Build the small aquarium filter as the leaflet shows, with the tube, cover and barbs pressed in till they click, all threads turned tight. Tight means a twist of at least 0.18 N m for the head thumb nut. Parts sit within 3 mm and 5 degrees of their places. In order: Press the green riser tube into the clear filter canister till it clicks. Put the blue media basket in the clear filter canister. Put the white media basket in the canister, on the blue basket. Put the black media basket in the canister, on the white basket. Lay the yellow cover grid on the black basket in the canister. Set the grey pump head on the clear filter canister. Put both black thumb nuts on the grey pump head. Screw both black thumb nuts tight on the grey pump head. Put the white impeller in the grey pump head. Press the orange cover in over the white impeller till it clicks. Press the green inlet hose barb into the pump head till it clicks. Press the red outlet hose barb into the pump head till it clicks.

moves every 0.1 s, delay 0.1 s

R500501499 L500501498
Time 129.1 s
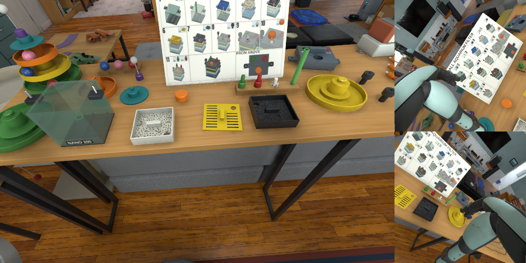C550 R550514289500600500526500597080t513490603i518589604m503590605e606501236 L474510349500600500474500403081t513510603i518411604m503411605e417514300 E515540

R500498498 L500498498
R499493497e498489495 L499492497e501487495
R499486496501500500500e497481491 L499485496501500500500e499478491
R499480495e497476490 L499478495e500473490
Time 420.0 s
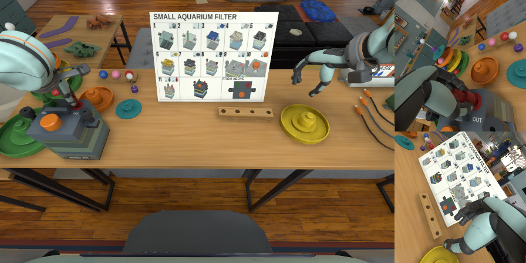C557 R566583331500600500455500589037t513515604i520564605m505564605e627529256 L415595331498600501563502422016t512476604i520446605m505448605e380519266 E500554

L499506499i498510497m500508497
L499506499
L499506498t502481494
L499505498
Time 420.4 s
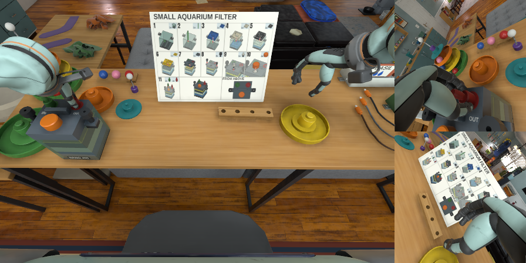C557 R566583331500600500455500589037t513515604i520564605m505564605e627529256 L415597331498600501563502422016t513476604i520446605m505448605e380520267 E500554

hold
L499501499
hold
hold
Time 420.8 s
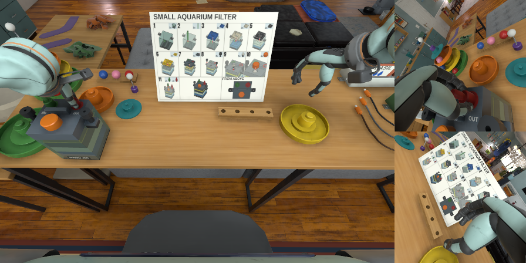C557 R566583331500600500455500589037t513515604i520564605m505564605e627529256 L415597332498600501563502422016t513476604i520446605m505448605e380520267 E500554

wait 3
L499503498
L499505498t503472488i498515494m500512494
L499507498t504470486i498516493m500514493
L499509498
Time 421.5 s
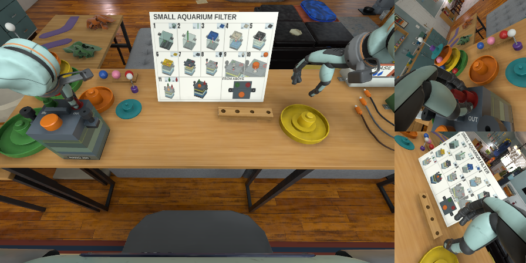C557 R566583331500600500455500589037t513515604i520564605m505564605e627529256 L414598332498600501563502422016t513475604i521447605m506448605e380520267 E500554

L499510499
L499511499
L499513499t504470486i496515495
L499514499
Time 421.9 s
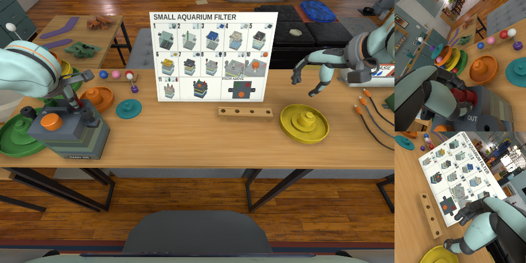C557 R566583332500600500455500589037t513515604i520564605m505564605e626529257 L414598332498600502563503422016t512475603i521447604m507448604e379521268 E500554

hold
hold
hold
L499508499t502484495i499508498m499508497
L499503499t501500500i501500500m500501500
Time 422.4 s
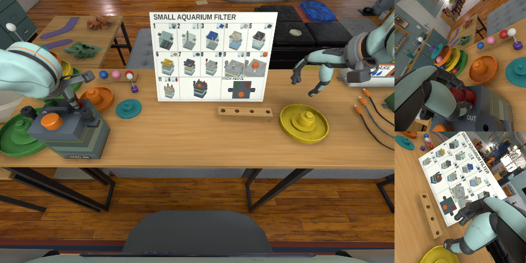C557 R566583332500600500455500589037t513515604i520564605m505564605e626529257 L414599332498600502563503422016t512475603i519446605m507447604e380521269 E500554

L499503499t500501500i500499500m500499500
L499501499t500501500i500498500m500498500
L500490498t500501500i499498500m500497500
L500478498i500497500m500497500
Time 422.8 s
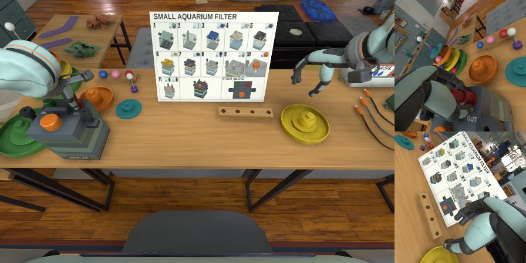C557 R566583331500600500455500589037t513515604i520564605m505564605e627529256 L415597331499600501563501422022t512479604i520444605m507445604e380520266 E500554

L499466498500501500500t501504500i500496500m500494500
L500458498500502500500i500496500
L501455499500504500500i500497500m499496500
L502456499499506499500t500502501m499498501
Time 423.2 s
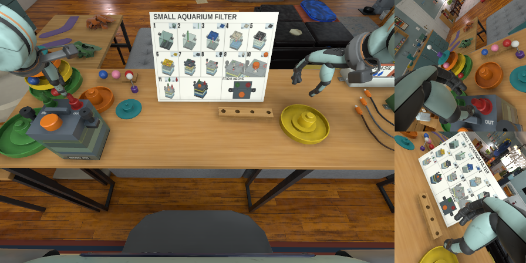C557 R566583331500600500455500589037t513515604i520564605m505564605e627528256 L415579331499600501560501420030t512482604i519439605m506440604e378517259 E500554

L503462500499508499500
L504469500500508500500
L504479500500507500500
L503488500500506499500
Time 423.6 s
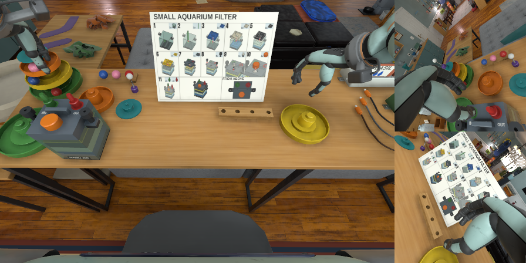C557 R566583331500600500455500589037t513515604i520564605m505564605e627529256 L417565332500600500550500413032t512483605i520439605m506438605e377515255 E500554

L502494499
hold
hold
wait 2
Rt500497500i500503500m500503500 Lt501502500i500497500m500498500
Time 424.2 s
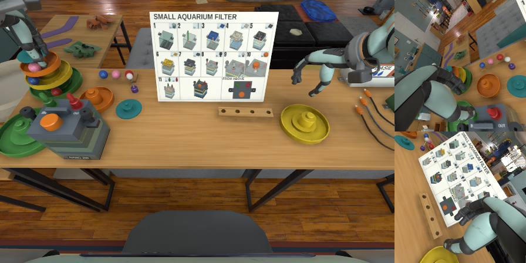C557 R566583331500600500455500589037t513514604i520564605m505564605e627529256 L417563332500600500548500412032t512483605i520439605m506438605e377515254 E500554

Rt500492500i500508500m500508500 Lt501508500i500492500m500492500
Rt500487500i500513500m500513500 Lt500513500i500487500m500487500
Rt500484500i500516500m500516500 Lt500516500i500484500m500484500
Rt500483499i499514500m500518500 Lt500518500i500483500m500483500
Rt500487499i499511499 Lt500515498i500486499m500485499
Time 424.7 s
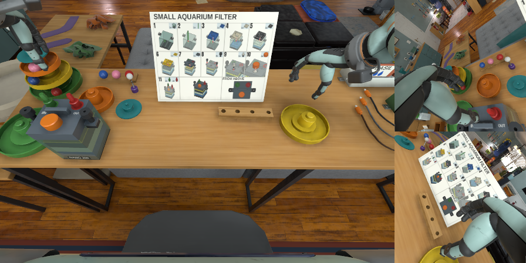C557 R566583331500600500455500589068t513499605i521580606m505580605e627529256 L417563332500600500548500412063t513498605i520422606m506423606e377515254 E500554

Ri500506499 Lt500509498i500492499
Ri500503499
hold
hold
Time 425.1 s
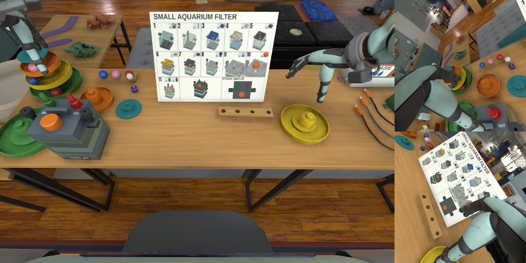C557 R566583331500600500455500589080t513490603i520588605m505589605e627529256 L417563332500600500548500412081t513510603i520411604m506411605e377515254 E500554

hold
hold
hold
hold
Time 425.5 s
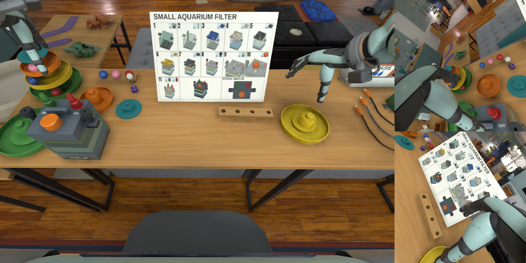C557 R566583331500600500455500589080t513489603i520589604m505589605e627529256 L417563332500600500548500412081t513510603i520411604m506411605e377515254 E500554

hold
hold
hold
hold
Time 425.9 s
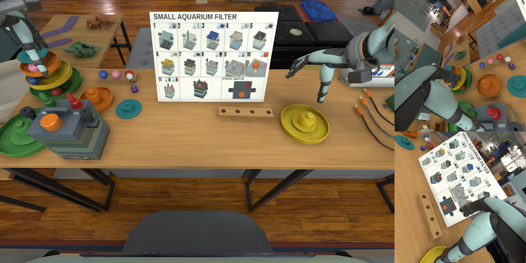C557 R566583331500600500455500589080t513489603i520589604m505589605e627529256 L417563332500600500548500412081t513510603i520411604m506411605e377515254 E500554

done
